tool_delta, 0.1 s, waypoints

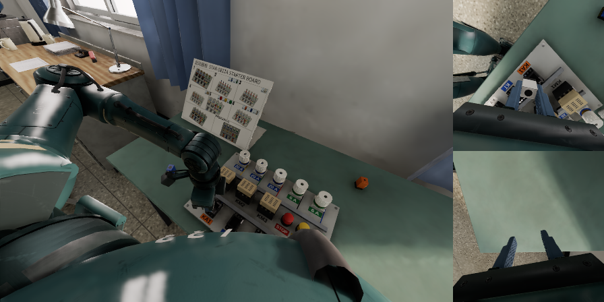R 521 378 -23, -1 100 0, 42 0 91, 50. L -48 447 219, 0 100 1, 12 -1 99, 27. Base. Head 25 47. Camera 548, 0 73 68, 100 0 0

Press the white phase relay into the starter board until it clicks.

R500500500500498500500 L443475503500499524473 B500500500 E500499
